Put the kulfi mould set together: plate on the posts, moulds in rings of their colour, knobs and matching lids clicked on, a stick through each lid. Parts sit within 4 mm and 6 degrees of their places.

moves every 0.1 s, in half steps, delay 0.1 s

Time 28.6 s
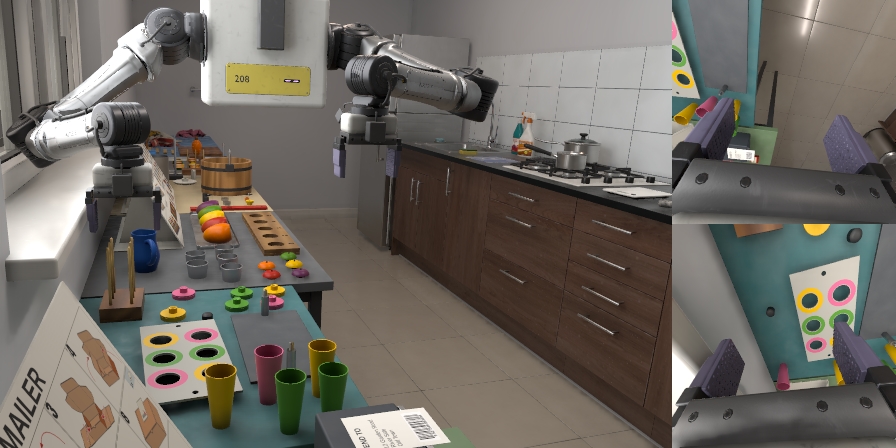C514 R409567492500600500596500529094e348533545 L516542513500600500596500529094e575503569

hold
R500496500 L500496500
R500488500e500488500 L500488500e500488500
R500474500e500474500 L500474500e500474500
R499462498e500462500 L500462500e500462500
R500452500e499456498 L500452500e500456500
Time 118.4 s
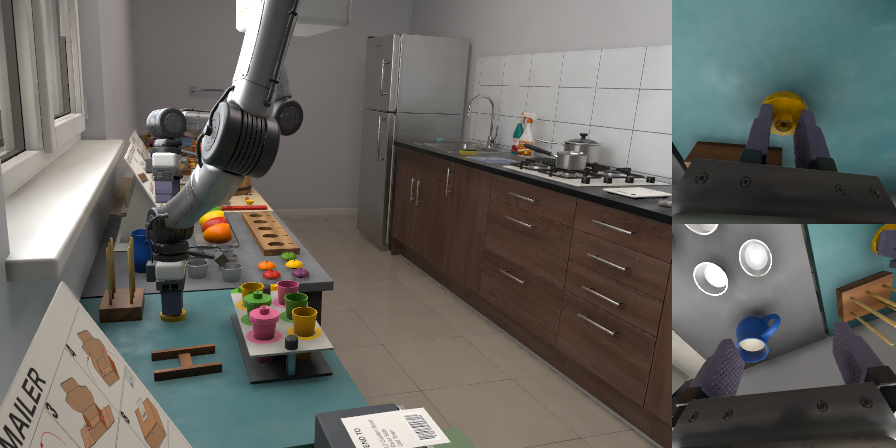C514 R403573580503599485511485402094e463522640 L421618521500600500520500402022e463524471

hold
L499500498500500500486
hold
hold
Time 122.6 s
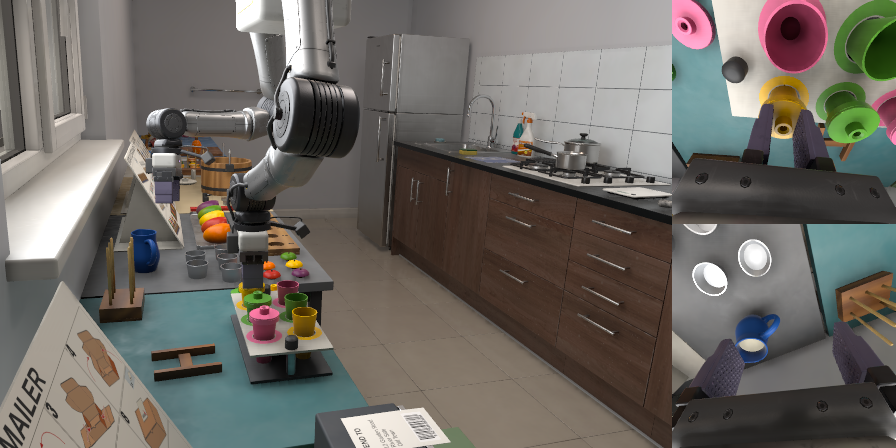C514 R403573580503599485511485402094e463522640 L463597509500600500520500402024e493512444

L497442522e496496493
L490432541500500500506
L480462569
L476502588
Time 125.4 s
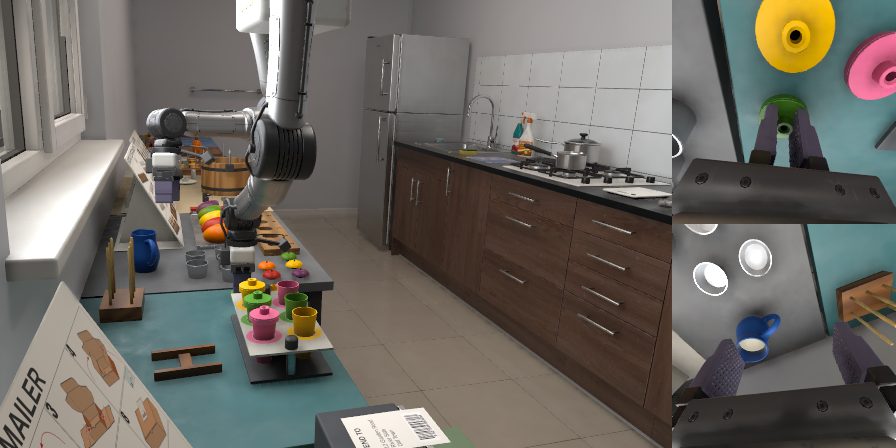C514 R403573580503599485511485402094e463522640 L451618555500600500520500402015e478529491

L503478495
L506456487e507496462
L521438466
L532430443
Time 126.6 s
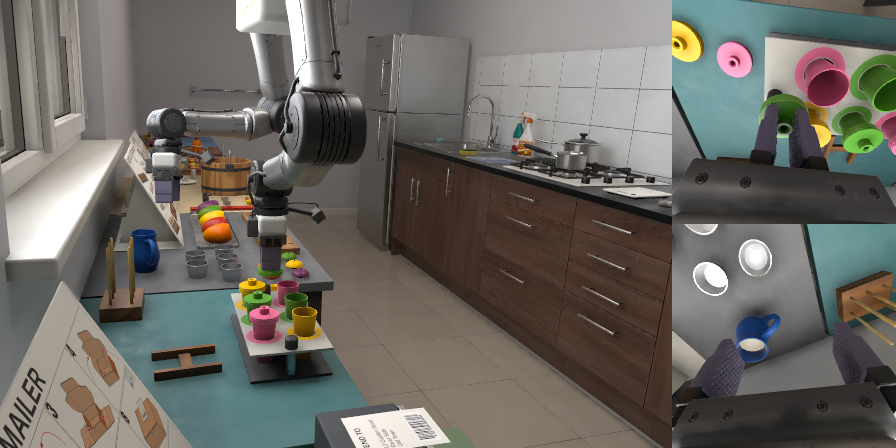C514 R403573580503599485511485402094e463522640 L473590518500600500520500402015e498513446

L552468408e533434420
L552476412e534432428
L543496430e524448450
L530512450
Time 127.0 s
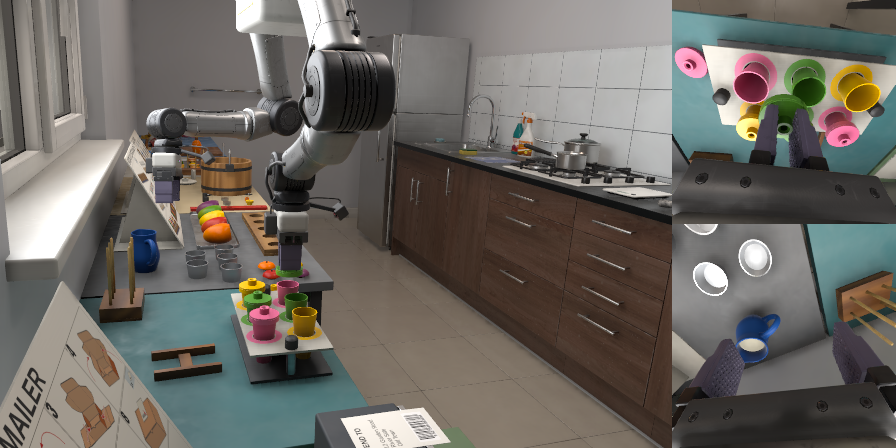C514 R403573580503599485511485402094e463522640 L484586500500600500520500402015e505500432

L515514476
hold
hold
hold
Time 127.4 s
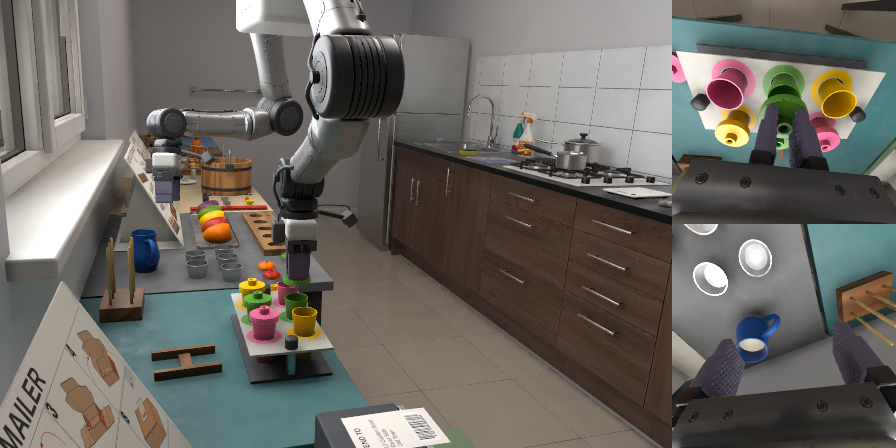C514 R403573580503599485511485402094e463522640 L486588497500600500520500402015e506498431

hold
L500520500
L500538500
L500540500
L500530500500500500510
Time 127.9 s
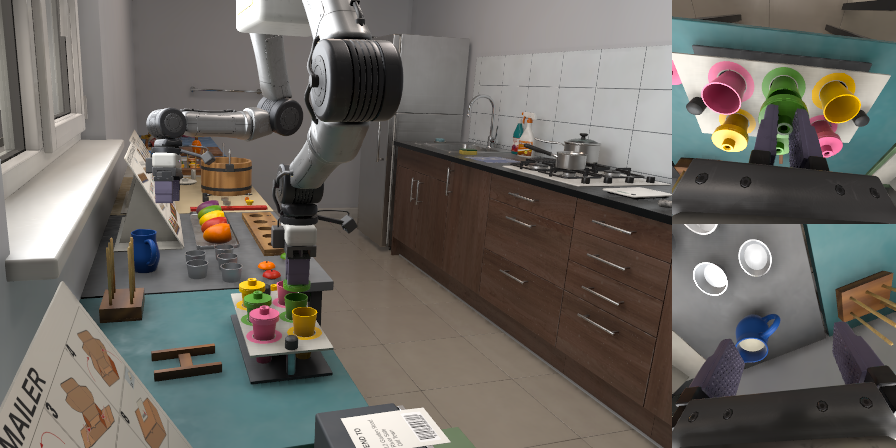C514 R403573580503599485511485402094e463522640 L486593497500600500520500402015e505501433

L499516498500500500508
L500506500
hold
hold
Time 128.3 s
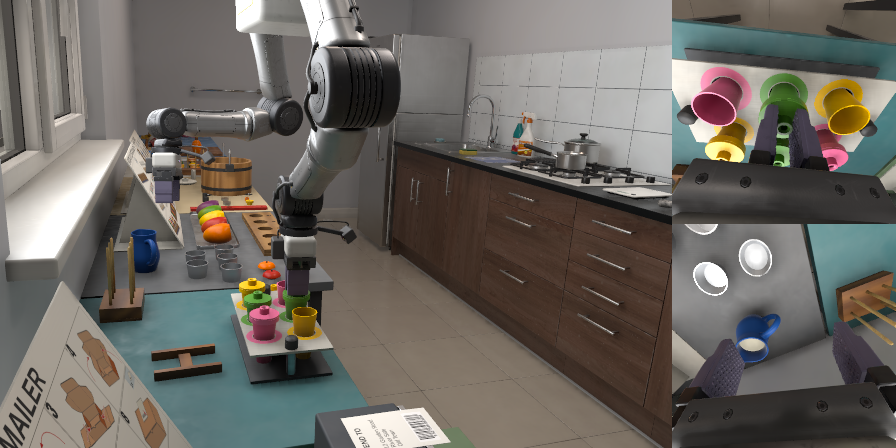C514 R403573580503599485511485402094e463522640 L486596497500600500520500402023e505502434

hold
hold
L500506500
L500512500
L500514500
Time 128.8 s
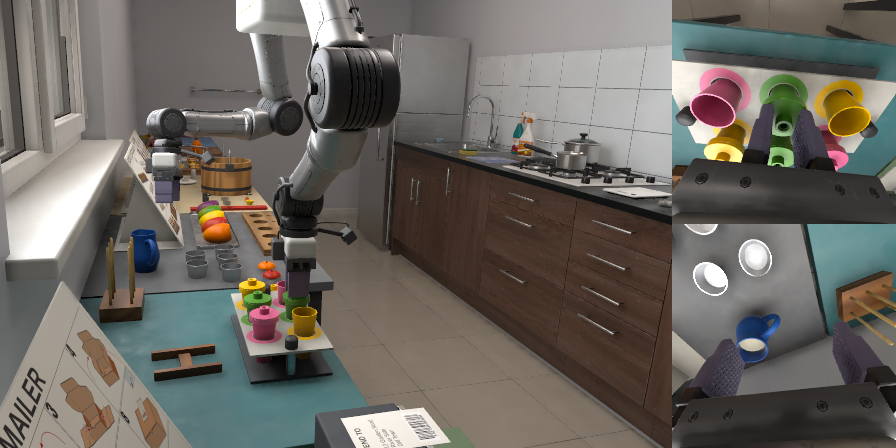C514 R403573580503599485511485402094e463522640 L486597497500600500520500402023e505502434

L500512500
L498516501
L498518501
hold
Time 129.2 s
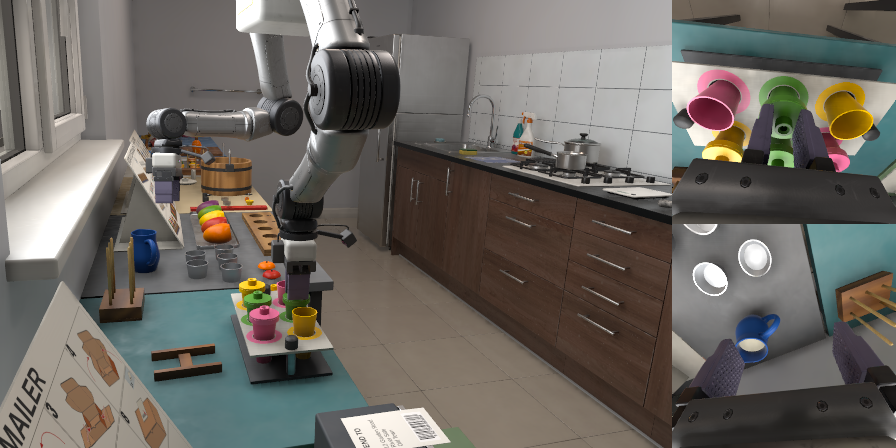C514 R403573580503599485511485402094e463522640 L486597497500600500520500402023e505502435

hold
L500494500500502500500
L497468505500504500500
L493440523500506500500e494490489
L484430543500506500506
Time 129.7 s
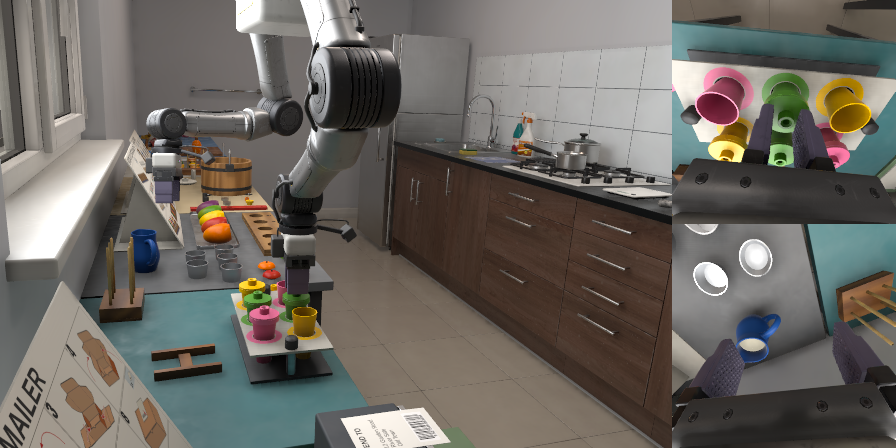C514 R403573580503599485511485402094e463522640 L485591499500600500518500402023e505501433

L476460569500508500500
L470498589500508500500
L468528598500508500500
L467540594500508500500e465564581
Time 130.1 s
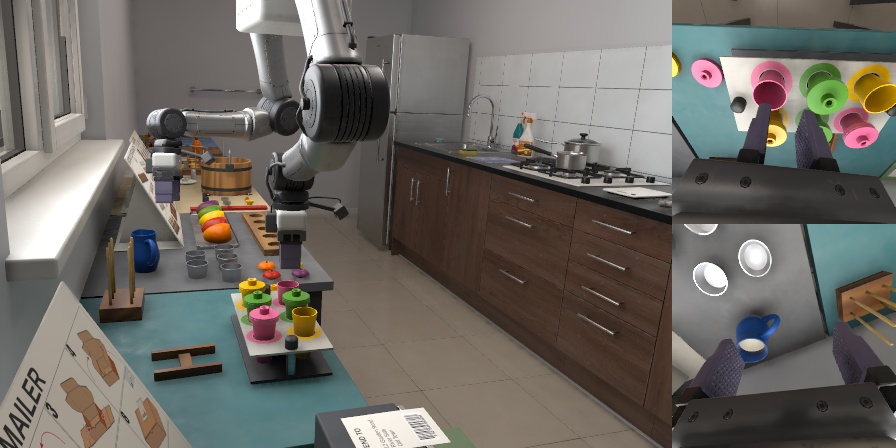C514 R403573580503599485511485402094e463522640 L479588515500600500512500401029e501510443

L468548590500508500500e461558582
L467550586500508500500e462552586
L472556584500508500500e467546586
L474558577500508500500
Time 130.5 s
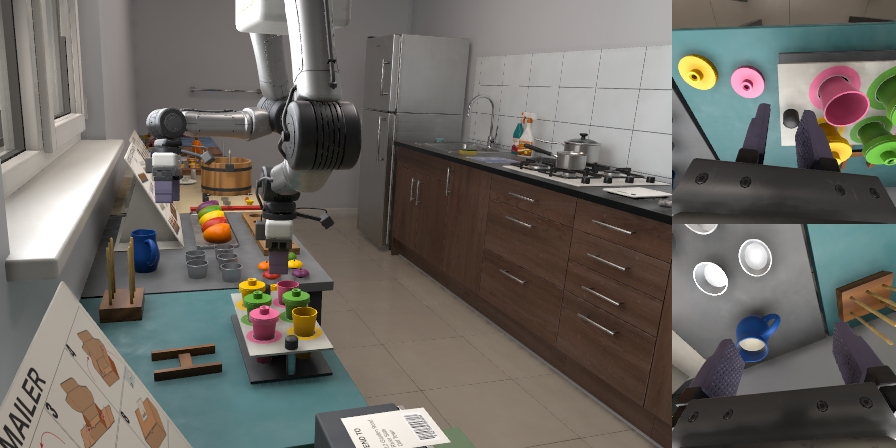C514 R403573580503599485511485402094e463522640 L473599533500600500507500400029e494521461

L479556559500506500500
L486548536502504499500
L494530514
L499510503500502500500
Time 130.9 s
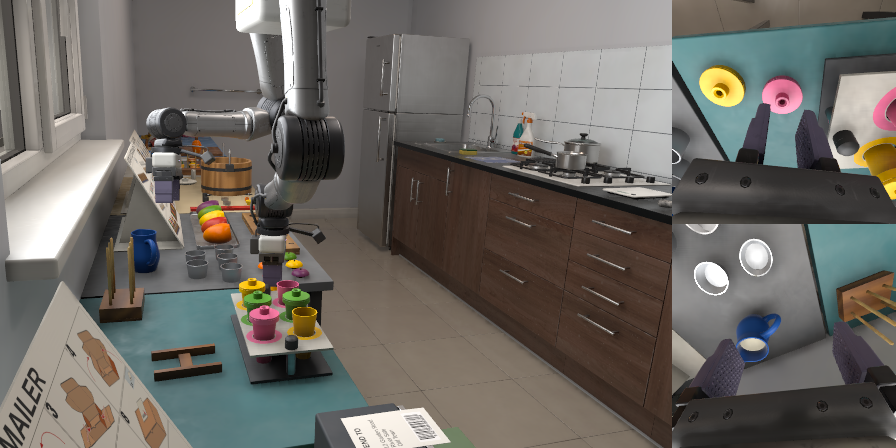C514 R403573580503599485511485402094e463522640 L470609542500600500503500400029e490526472

L500500500
hold
L500504500
L500522500
L503540501500500500492
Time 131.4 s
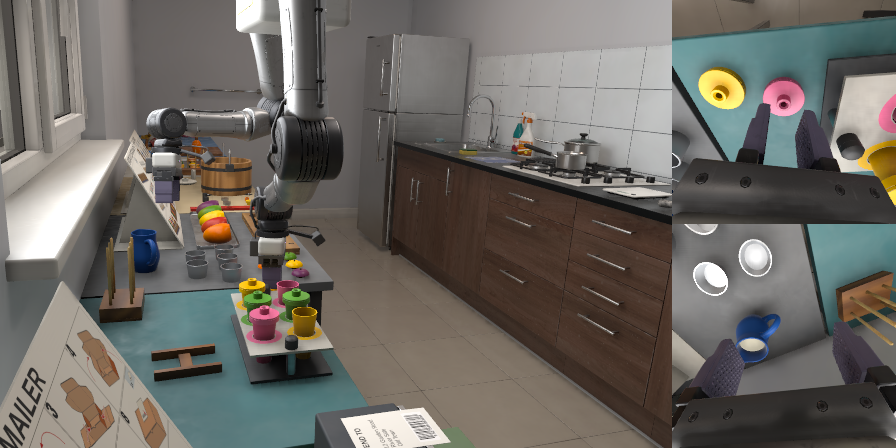C514 R403573580503599485511485402094e463522640 L470610542500600500503500400029e489526473

L503546501
L500538500
L500522500
L500508500
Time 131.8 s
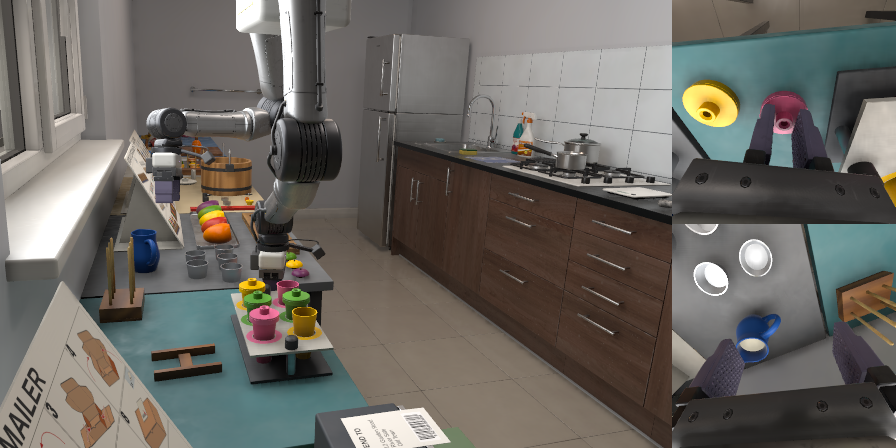C514 R403573580503599485511485402094e463522640 L470618542500600500503500400021e489527477

hold
L501500497500500500487
Le493500498
L500502500
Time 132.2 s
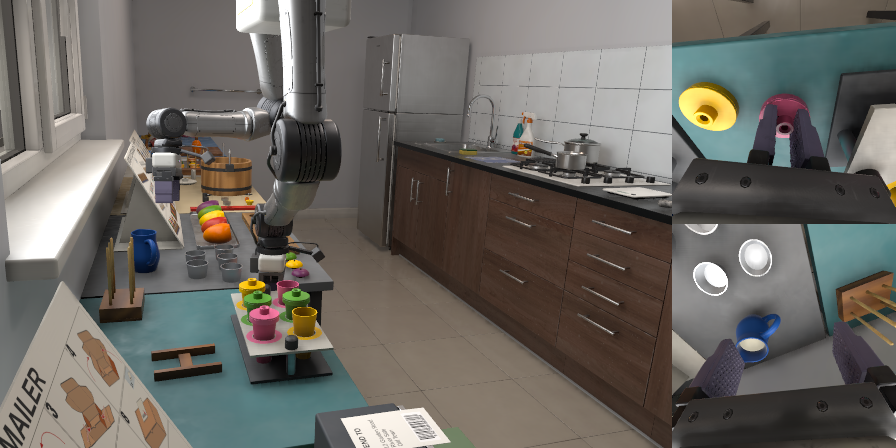C514 R403573580503599485511485402094e463522640 L470618542500600500503500400015e489527476

hold
L500496500
L501476497500498500500
L503450495500494500500
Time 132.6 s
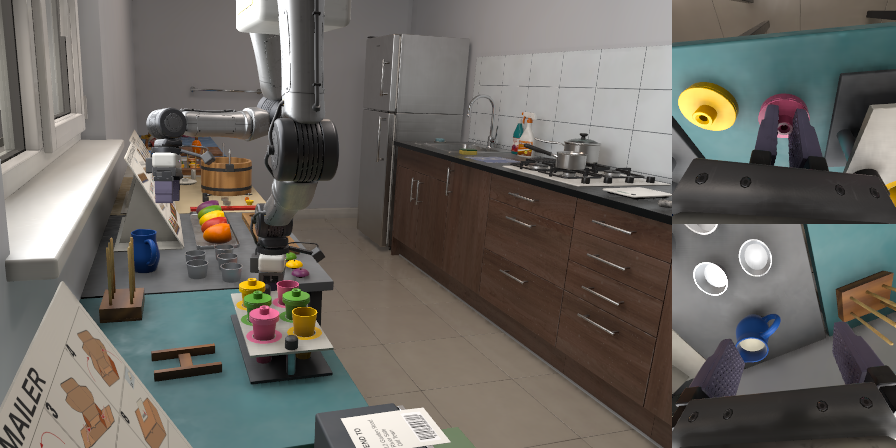C514 R403573580503599485511485402094e463522640 L470618542500600500503500400015e489526475

L505422484500492500500
L511406467500490500500e525478433
L520408445500488500500e529470419
L527420428500488500500e533460414
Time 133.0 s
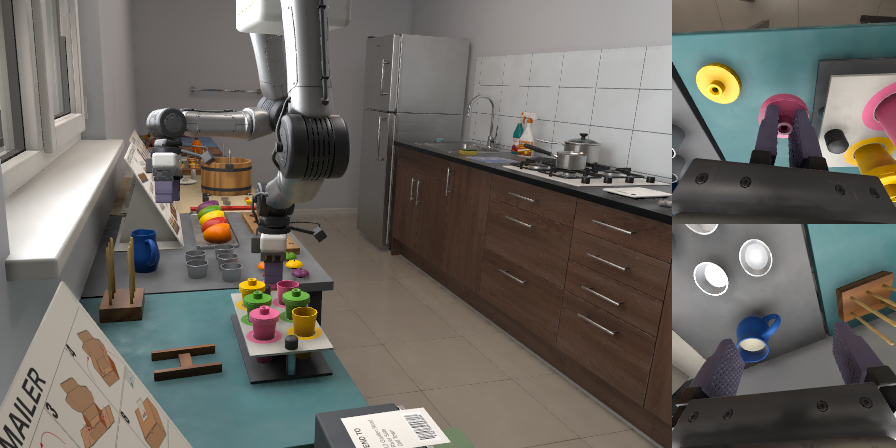C514 R403573580503599485511485402094e463522640 L471601537500600500509500400015e494522463

L534434416500488500500e539452412
L534448409500488500500e538446414
L529468419500488500500e530452430
L520486439500492500500
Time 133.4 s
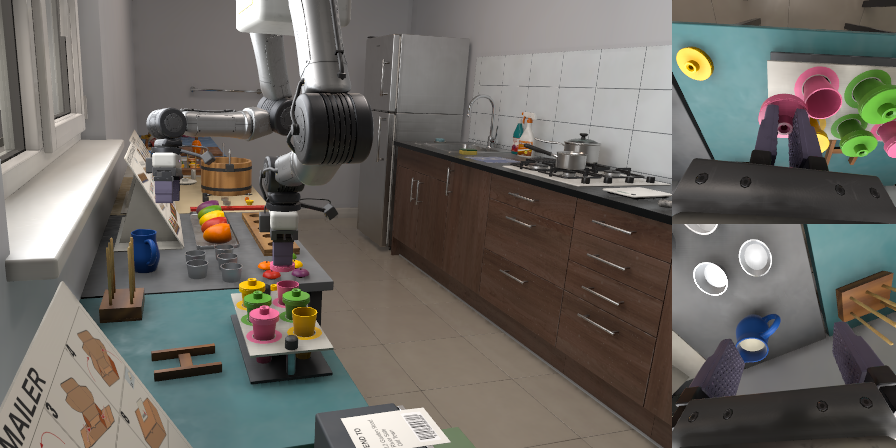C514 R403573580503599485511485402094e463522640 L478589520500600500517500402015e501512446

L512496467
hold
hold
hold
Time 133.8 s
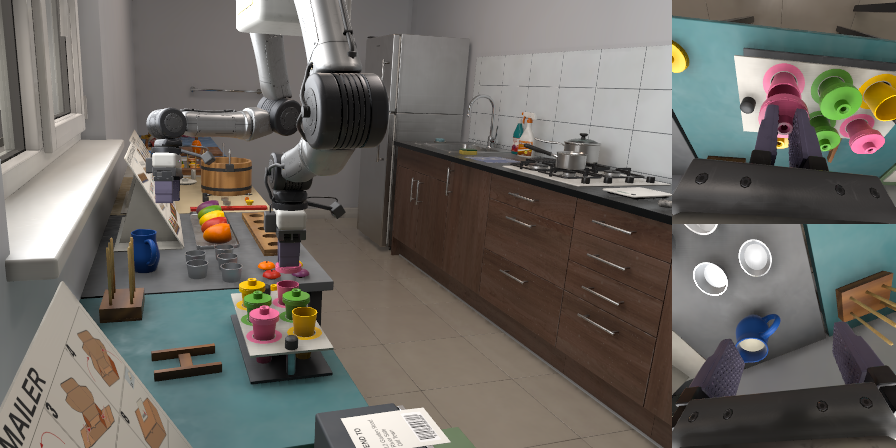C514 R403573580503599485511485402094e463522640 L480588514500600500520500402015e503509442

L500520500
L500538500
L500542500
L500530500500500500510
